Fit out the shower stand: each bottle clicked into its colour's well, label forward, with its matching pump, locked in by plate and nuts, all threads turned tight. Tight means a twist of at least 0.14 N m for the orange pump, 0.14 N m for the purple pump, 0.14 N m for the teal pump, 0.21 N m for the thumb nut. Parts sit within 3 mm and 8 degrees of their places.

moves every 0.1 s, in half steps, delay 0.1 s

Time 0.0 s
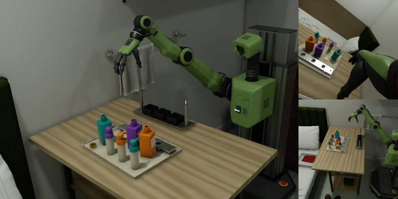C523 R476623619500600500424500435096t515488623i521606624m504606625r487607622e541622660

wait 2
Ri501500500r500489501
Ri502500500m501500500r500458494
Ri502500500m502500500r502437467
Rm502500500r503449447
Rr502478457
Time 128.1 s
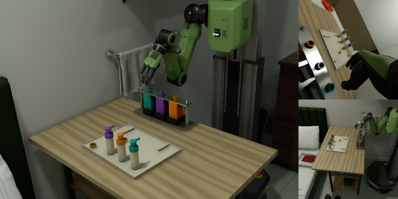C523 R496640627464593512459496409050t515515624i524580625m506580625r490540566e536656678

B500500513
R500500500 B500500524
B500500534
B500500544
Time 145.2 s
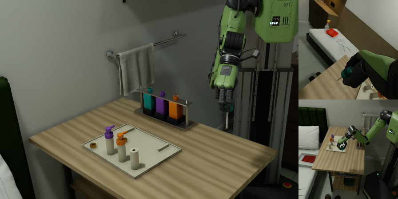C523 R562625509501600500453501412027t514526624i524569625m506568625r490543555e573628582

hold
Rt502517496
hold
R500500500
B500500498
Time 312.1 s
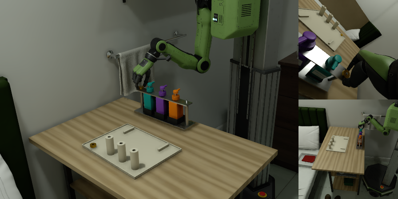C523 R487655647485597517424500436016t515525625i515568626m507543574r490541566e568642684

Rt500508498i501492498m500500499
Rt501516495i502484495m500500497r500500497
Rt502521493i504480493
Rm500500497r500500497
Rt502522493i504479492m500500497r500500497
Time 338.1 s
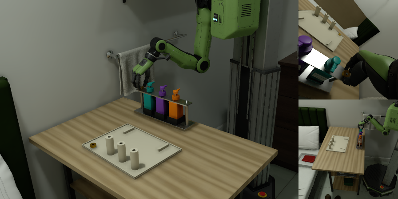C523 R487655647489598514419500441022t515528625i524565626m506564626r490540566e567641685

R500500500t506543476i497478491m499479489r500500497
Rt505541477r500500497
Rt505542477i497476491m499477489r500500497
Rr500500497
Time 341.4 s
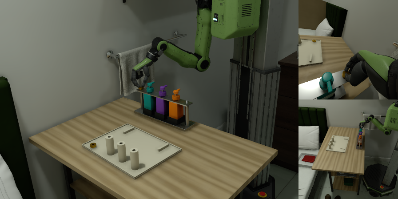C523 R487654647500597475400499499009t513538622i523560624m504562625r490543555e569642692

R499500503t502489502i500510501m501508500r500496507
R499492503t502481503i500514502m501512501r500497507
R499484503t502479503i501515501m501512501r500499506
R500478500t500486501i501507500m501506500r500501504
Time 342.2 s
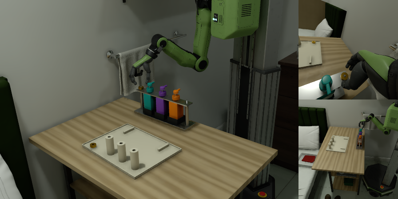C523 R487650648500597476400500500042t515518624i524575625m507575625r490540566e566641691

hold
hold
hold
R499502496507490501500t500502500i500498500m500499500
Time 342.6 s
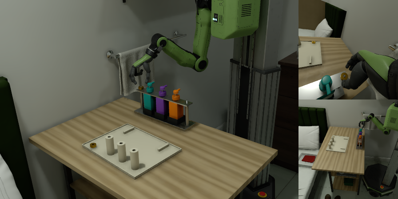C523 R487649648500597476400500500040t516519624i523574626m507574625r490540566e566641691

R500504494516478502500t500511498i500494499m500495499r500500498
R499504492525464503500t500503500i500498500m500498500r500499500
R501506491533452506500t500512498i500494499m500494499r500500498
R501512491536444509500t499496501i500502500m500501500r500500501
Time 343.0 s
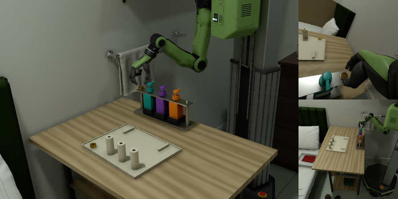C523 R487650647502599489402499482031t515525624i524571625m507571625r490540565e565641688

R503516492535444512500m500502501
R502518495526456511500m500503501
R503520497516474507500
R502518499506488504500
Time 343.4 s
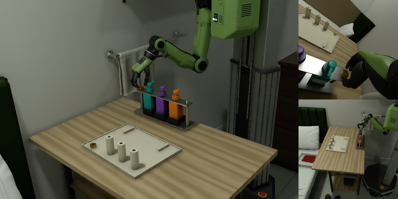C523 R487653647494599510414500449035t514522624i524572625m507572625r490540566e565641685

R500514500
hold
R500502500
hold
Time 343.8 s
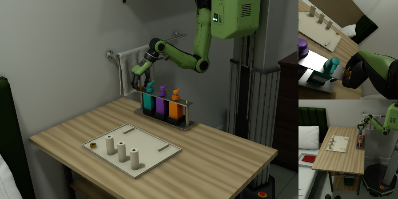C523 R487656647493599511416500446035t514522624i524572625m507572625r490540566e567641685

hold
Rt501504500i500497500m500496500
Rt501512500i500489500m500488500
Rm500488500
Rt500504500i500500501m500494500
Rt500507498i499495498m499497498
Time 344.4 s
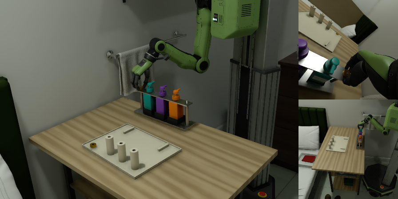C523 R487655647493599511415500447023t515528625i524568626m507564626r490540566e567641685

Rt502521493i498489496m499491495r500500498
Rt504533486i498481494m499484492r500500497
Rt504535484i497479493m499483492
Rt504535484i497478493m499483492r500500497
Rr500500497
Ri497477492
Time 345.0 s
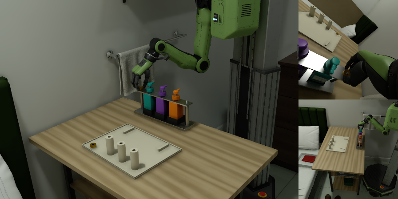C523 R487655647493599511415500447021t516530624i524569626m505563625r490540563e567641685

Rr500500497
hold
R500500500499502498500t502533485m500483492r500501497
R500500500493514494500
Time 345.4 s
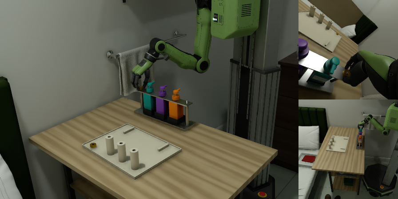C523 R487655647493599511415499447021t517530624i524569626m505563625r490540559e567641685

R498500501486526491500
R497500503481532490500r500501499
R497500503481534490500t504534484i497485495m500482491
R497500503480534493500
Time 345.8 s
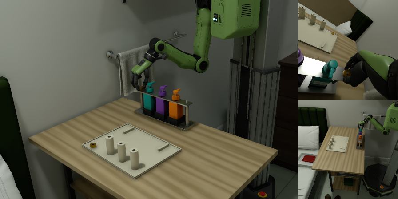C523 R487656647498600503408500460018t514531624i524563625m505563625r490541557e566641686

R499500503480532493500m500482492r500501499
R499500503488520496500
R499500503495508498500t510533485
hold
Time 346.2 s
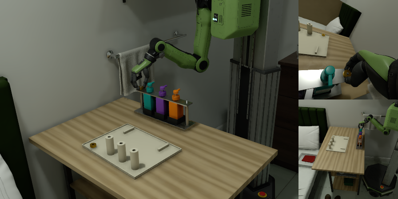C523 R487655647502599490402500479017t510531623i525563625m507564625r490543556e567641688

hold
R500500500493510499500
R499502503486520497500t511534485
R499502503484522498500
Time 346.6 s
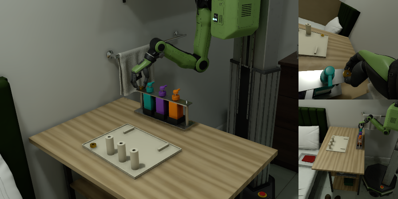C523 R487655647502599488402500482017t510531623i525563625m507564625r490543556e567641689

R501502502486520497500t513534485
R501502502490514497500t514534484
R500502500496506500500
Rt515534484i497484494
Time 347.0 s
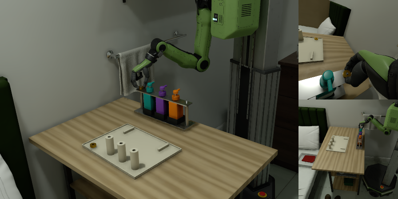C523 R487655647501598478400500495017t509531623i524563625m508563625r490543556e569642691

hold
Rt516534484
hold
Rt513527490i498488496m498486495
Rt504510498i499496499m499495499
Rt499499500i500501500m500501500
Rt499498500i500502500m501502500
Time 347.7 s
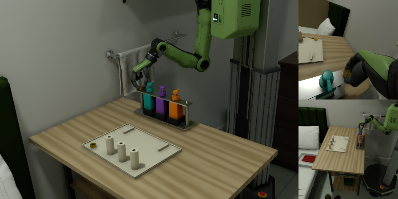C523 R487655647500598478400499496018t510530624i524564625m507563625r490543556e569642691

Rt500497500i500503500m501504500
Rt501497499i500504500m500505500
Rt503492500i500507500m499509501r500498504
Rt504494500i500505500m499510501r500497506
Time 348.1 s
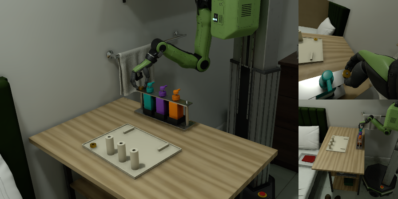C523 R487656647501598478400500496026t510526623i524568625m508567624r490543556e569642691

Rm498508501r500497507
Rt502499501m499501500r500499506
Rm499497500
Rt501500500r500501503
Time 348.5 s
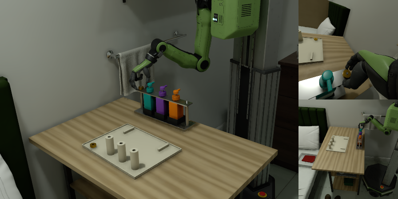C523 R487656647501598478400500496038t514521624i524572625m506575625r490540564e569642691

Rt501500500
hold
hold
R500486500
R500474500
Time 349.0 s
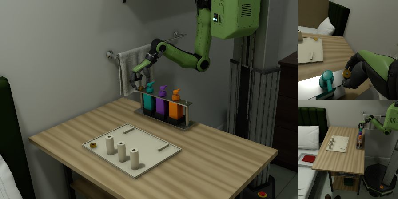C523 R487656647501598478400500496036t515521624i524572625m506572625r490540566e569642691

R500468500
R500474500
R500484500
R500494500
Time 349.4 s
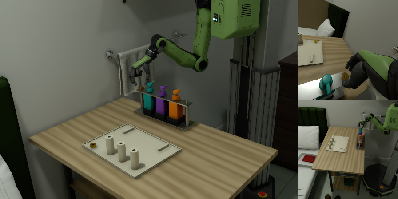C523 R487650647500598478400500496036t515521624i524572625m506572625r490540566e566641690

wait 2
Rt500499500i500502500m500499500
Rt500492501i498510502m499492496
Rt500481502i495522502m499475477
Rt500472500i493527499m500475462
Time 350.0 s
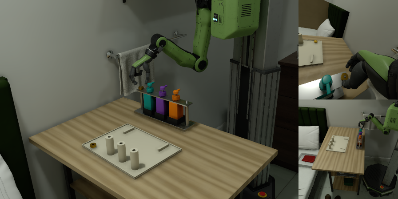C523 R487649647501598478400500496041t515517625i523579627m505567623r490540566e566641690

Rt501475497i494522496m501484461
Ri496511496m501495476
Rm501498490
Rm500499494
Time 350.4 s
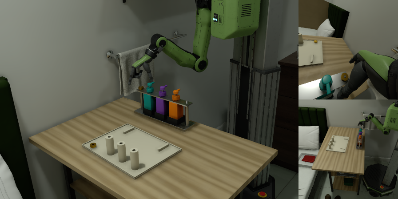C523 R487649647501598478400500496070t515489623i516604624m506544580r490540566e566641690

Rt500499500m500500495
R501496504504498500500t500513502i500486502
R506492509511490500500t500517502i500481502
R513484516520478503500i500483501
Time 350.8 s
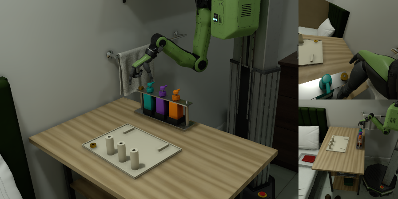C523 R487649648501598480400500495061t515494624i515597625m506544574r490540566e566641690

R523478525530466505500t500510499i500488500
R529472534539456506500t500509499i500488500
R533468539545450504500t500513500i500489500
R533466540545448504500t500511500i500495500
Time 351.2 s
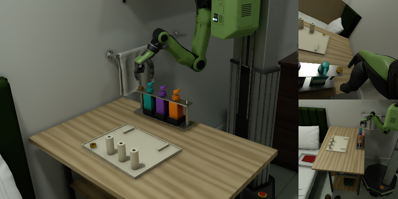C523 R492644654500600503405501469037t515510624i515579625m506544574r490540566e564641691

R535466538542450503500t500502500i500497500
R533470534535458501500t500511498i501486497m500500498r500500498
R527474526524470501500t500502500i500499500m500500501r500499500
R519482516515480500500t501512498i501490498m500500499r500500499
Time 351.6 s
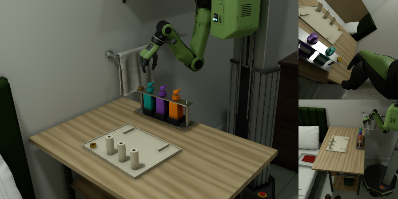C523 R498638663492596529419511442020t515521624i516568624m506544573r490540565e561640692

Rt500497501i499507502m500500501r500500501
R501498502i499505501
hold
R500500500500500500500
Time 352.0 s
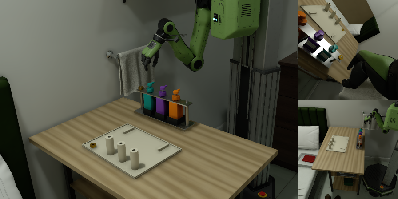C523 R500636664490594533423514437023t515520624i515573626m506544574r490540566e560640692

B500500502
B500500508
B500500517
B500500527
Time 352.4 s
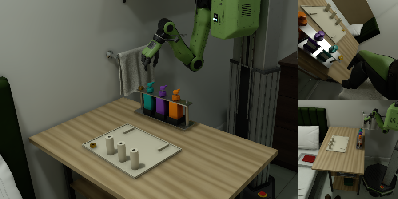C523 R500636663490594533424514436025t515519625i515574626m506544574r490540566e560640692

B500500536
B500500545
B500500554
R499500498 B500500561
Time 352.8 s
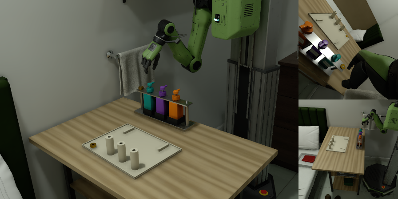C523 R500636651486594531431514428025t515519625i515574626m506544574r490540566e557640687

B500500567
B500500573
B500500578
B500500581
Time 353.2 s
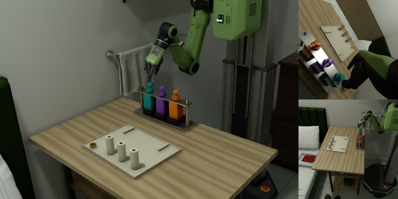C523 R503636629481594528447514416025t515519625i515574626m506544574r490540566e552640676

B500500584
R502500499 B500500585
B500500586
B500500585
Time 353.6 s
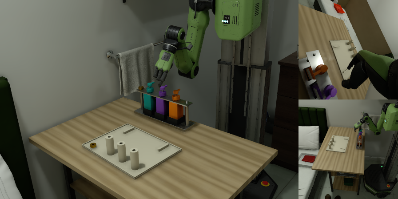C523 R513636604474594522469514406025t515519625i515574626m506544574r490540566e549640661

B500500583
B500500580
B500500576
B500500571
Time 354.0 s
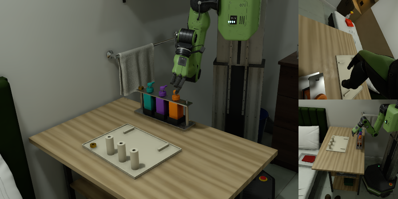C523 R528636582470594516492514401025t515519625i515574626m506544574r490540566e550640646

B500500565
B500500558
B500500550
B500500542
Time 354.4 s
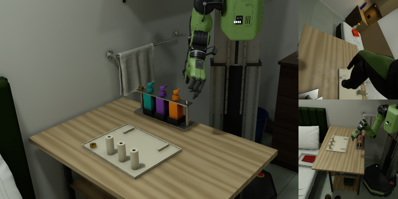C523 R542636568468594510510514401025t515519625i515574626m506544574r490540566e552640635

B500500532
R498500501 B500500523
B500500513
hold
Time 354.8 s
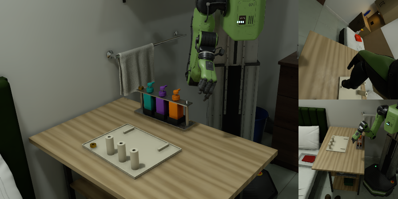C523 R550636563467594507518514403025t515519625i515574626m506544574r490540566e555640629

hold
hold
R500502500 B500500500
R500514500e500514500
R500532500e500532500
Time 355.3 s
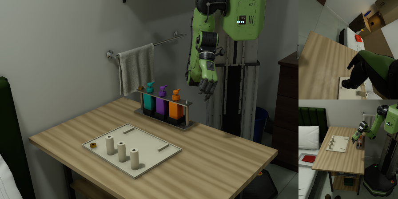C523 R550636563467594507518514403025t515519625i515574626m506544574r490540566e555640629

R500546500e501544502
R500552500e500546506
R500552500e500546506
R500542500e499544498
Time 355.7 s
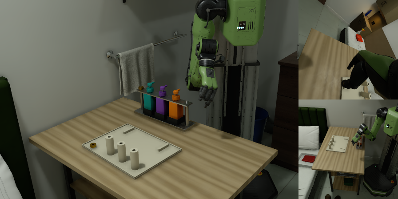C523 R550645562467594507518514403025t515519625i515574626m506544574r490540566e555648630

R500526500e499538487
hold
hold
hold
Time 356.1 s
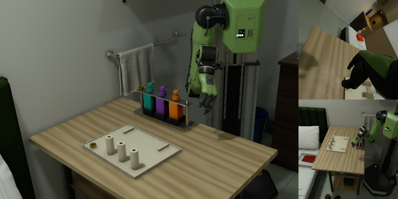C523 R550651562466594507518514403025t515519625i515574626m506544574r490540566e555655629

hold
R500502500
R501504493502498499500
R501508476503492503500
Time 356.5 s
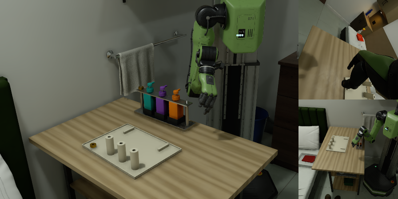C523 R550651563467594507518514403025t515519625i515574626m506544574r490540566e555655629

R502516452509484505500
R502524424514476507500
R501528405520472507500
R496528398526472507500
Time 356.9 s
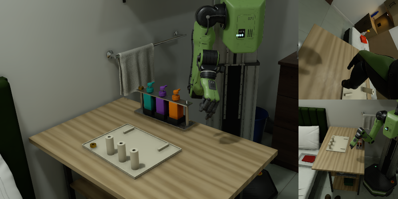C523 R550654554463592509528520406025t515519625i515574626m506544574r490540566e557654621

R486528405530478505500
R467524416530492505500
R441518433529512503500
R412514451527536504500
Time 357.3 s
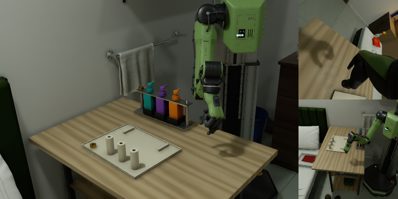C523 R547659534457588523539540417025t515519625i515574626m506544574r490540566e557646601

R392512472521556504500
R384508495514568507500
R383504514506572510500
R385502525503574512500
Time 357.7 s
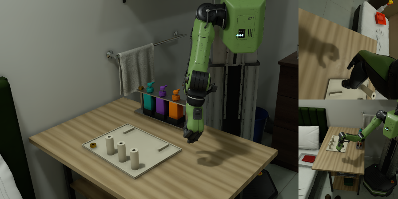C523 R527662529468580550509555417025t515519625i515574626m506544574r490540566e544636590

R388502532500574515500
R391500535498574516500
R393498540498572516500
R397496543497572519500
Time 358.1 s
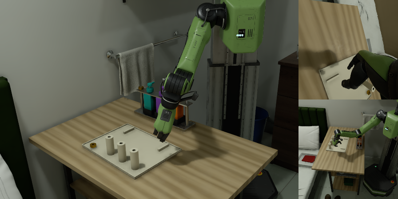C523 R505662535491578562460554426025t515519625i515574626m506544574r490540566e530630592

R398498547495572519500
R401500548494572522500
R399500549492570523500
R400504551489568526500
